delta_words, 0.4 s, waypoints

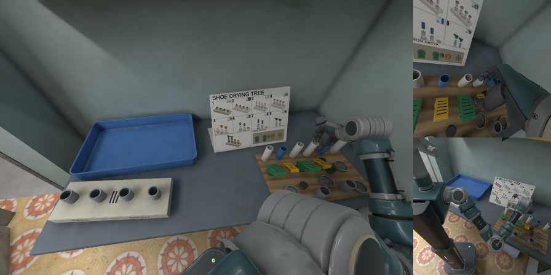R 457 483 392, -3 100 0, 39 1 92, 46, tips 15 16 124, 23 78 125, 7 78 125, -10 40 66, -21 39 60. Base. Head -37 48. Camera 1476, 0 75 67, 100 0 0

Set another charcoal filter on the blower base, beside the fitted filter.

R right 115 down 43 near 35 cw 1 tipright 1 open 1t500500500i500500500m500500500l500500500 B500500500
